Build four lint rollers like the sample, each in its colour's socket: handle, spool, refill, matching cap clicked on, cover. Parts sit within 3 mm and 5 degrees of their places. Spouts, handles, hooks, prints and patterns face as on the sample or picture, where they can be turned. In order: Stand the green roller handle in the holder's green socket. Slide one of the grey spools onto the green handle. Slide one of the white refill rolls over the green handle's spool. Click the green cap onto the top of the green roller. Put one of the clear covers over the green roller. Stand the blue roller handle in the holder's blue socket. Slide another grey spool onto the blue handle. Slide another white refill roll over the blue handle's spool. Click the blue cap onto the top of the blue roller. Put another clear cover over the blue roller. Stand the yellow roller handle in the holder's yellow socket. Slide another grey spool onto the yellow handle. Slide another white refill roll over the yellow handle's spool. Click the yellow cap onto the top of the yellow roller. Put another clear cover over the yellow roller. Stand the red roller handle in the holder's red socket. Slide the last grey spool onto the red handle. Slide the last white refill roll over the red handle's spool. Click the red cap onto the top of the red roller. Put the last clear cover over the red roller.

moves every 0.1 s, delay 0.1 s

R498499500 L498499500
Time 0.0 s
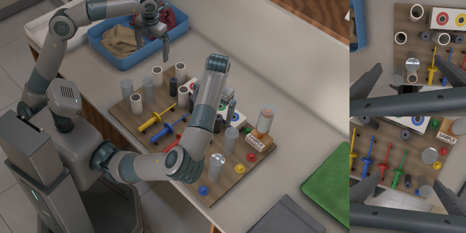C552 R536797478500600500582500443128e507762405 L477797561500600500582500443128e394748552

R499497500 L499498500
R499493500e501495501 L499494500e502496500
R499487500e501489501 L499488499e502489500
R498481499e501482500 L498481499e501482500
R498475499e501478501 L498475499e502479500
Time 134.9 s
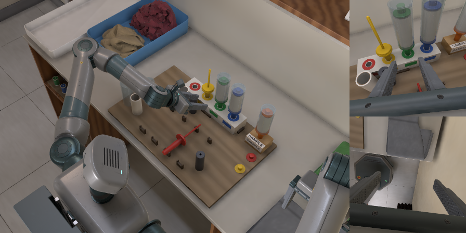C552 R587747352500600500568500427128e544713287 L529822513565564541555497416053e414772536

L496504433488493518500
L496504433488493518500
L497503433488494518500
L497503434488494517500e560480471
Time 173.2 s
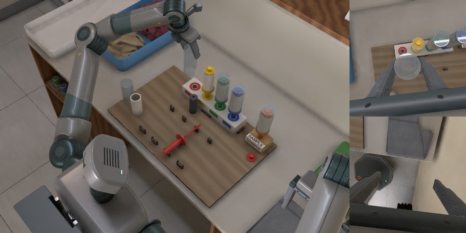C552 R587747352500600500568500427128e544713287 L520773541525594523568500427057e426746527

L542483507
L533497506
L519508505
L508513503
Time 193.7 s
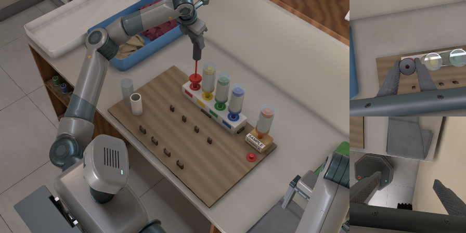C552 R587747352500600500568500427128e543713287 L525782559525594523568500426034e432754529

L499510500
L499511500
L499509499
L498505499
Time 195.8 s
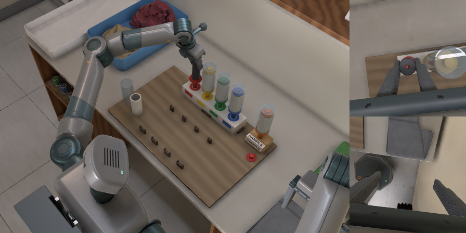C552 R587747352500600500568500427128e543713287 L525812560525594523568500426034e426769535

hold
L499499499500500500512
hold
hold
hold
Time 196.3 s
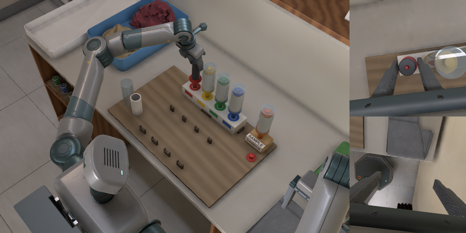C552 R587747352500600500568500427128e543713287 L525813560525594523568500426046e426769535

L496498497
L492497493
L483494486
L473491477500499500500
L463491473500496500500
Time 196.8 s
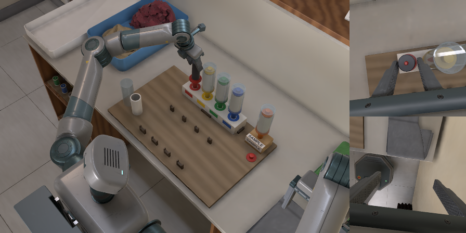C552 R587747352499600500568500427128e543713287 L523812557525594523568500426046e423769535

L457496474500490500500
L456502480500484500500
L458507485499480500500
L459509488499478500518
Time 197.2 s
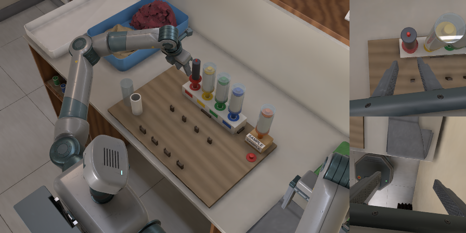C552 R587747352499600500568500427128e543713287 L509810548523594527575500434046e411769536

L459511489499477501500
L459511490499478501500
L459511490499478501500e480501499
L459510490500478500500
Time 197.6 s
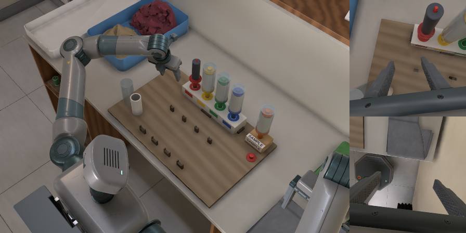C552 R587747352499600500568500427128e543713287 L495814544515594531590500457064e403770536

L460510490500478500500
L460511490500478500500
L460511489499478501500
L459511489499478501500
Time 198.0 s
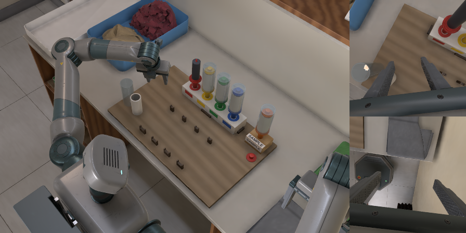C552 R587747352500600500568500427128e544713287 L480818541506594535599499484064e395771535

L459511489499478501500
L460512489500479500500
L461514489500482500500
L468515491500487500500
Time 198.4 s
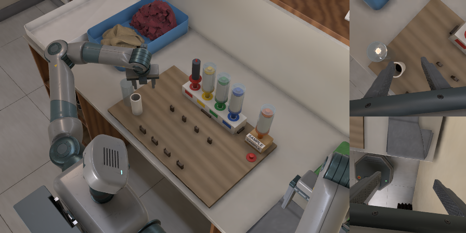C552 R587747352499600500568500427128e544713287 L466822537496594534599500511064e387774534

L479515494
L490511497e493501498
L496506498e498499499
hold
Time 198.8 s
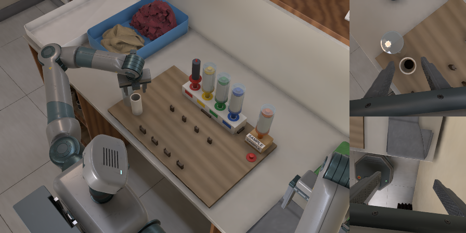C552 R587747352500600500568500427128e544713287 L457828535493594534597500522064e381776533

hold
hold
L499504500499500500500
L499510500
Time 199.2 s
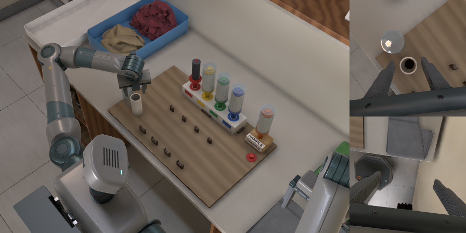C552 R587747352500600500568500427128e544713287 L457829534492594534597500522064e381776533

L499521500
L499529499
L499529499
L499525499
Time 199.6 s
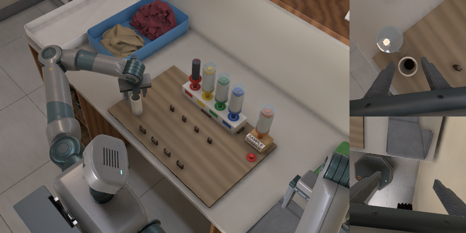C552 R587747352500600500568500427128e544713287 L457837535492594533597500522064e380779533

L499517499
L500512499
hold
hold
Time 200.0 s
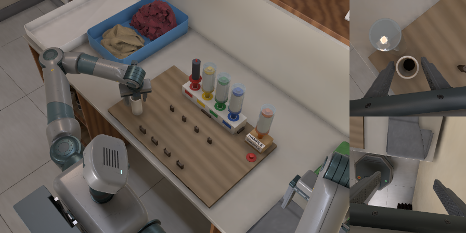C552 R587747352500600500568500427128e544713287 L457843534492594533597500522064e380782533

hold
L499499500500500500479
hold
hold
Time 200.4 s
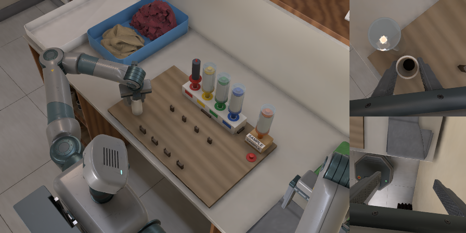C552 R587747352500600500568500427128e544713287 L457843535492594533597500522047e380782533

hold
L499498499
L499492499
L501484499
L506469500500503500500
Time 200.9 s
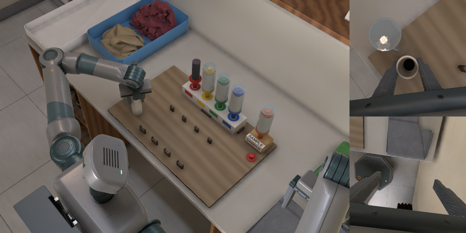C552 R587747352500600500568500427128e544713287 L457843535492594533597500522045e380782533

L513456501500506500500e512479501
L524447503500512500500
L532445504500517500500
L538446505500521500500
